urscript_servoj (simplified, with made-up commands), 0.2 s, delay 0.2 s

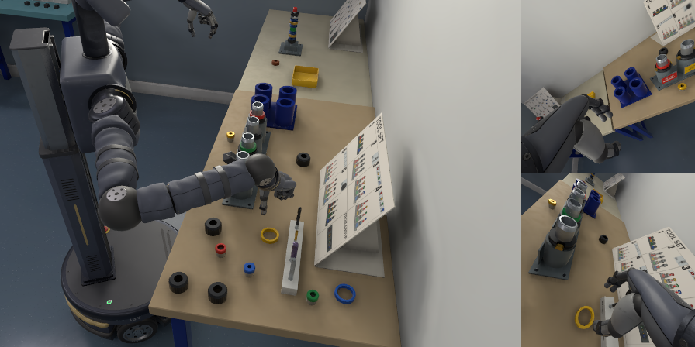R joints 109 95 -104 101 110 -64 -35, 445 -463 128, 0 1 -100, 79 61 0, 63, tips 15 7 125, 24 85 126, 6 86 126, -10 40 66, -22 39 59. L joints -28 103 63 123 101 -80 31, 419 299 303, 0 0 -100, -96 26 0, 46, tips 15 -16 124, 24 -77 125, 6 -78 125, -10 -40 66, -21 -39 59. Torso joints 600. Base. Camera 108 -1230 937, 28 71 -65, 95 -31 6
right: servoj([1.9046, 1.6569, -1.8101, 1.7697, 1.9209, -1.1218, -0.6110])
right: rq_move(88)
right: set_thumb([0.015, 0.007, 0.125])
right: set_index([0.024, 0.085, 0.126])
right: set_middle([0.006, 0.086, 0.126])
right: set_ring([-0.010, 0.040, 0.066])
right: set_little([-0.022, 0.039, 0.059])
left: servoj([-0.4828, 1.7934, 1.0982, 2.1463, 1.7571, -1.3889, 0.5429])
left: rq_move(132)
left: set_thumb([0.015, -0.016, 0.124])
left: set_index([0.024, -0.077, 0.125])
left: set_middle([0.006, -0.078, 0.125])
left: set_ring([-0.010, -0.040, 0.066])
left: set_little([-0.021, -0.039, 0.059])
set_torso([0.600])
set_base([0.000, 0.000, 0.0000])

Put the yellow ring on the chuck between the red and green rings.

right: servoj([1.9486, 1.6609, -2.0690, 1.7177, 1.9629, -0.9563, -0.7883])
right: rq_move(86)
right: set_ring([-0.010, 0.040, 0.065])
left: servoj([-0.4761, 1.7925, 1.0901, 2.1479, 1.7568, -1.3872, 0.5425])
left: rq_move(131)
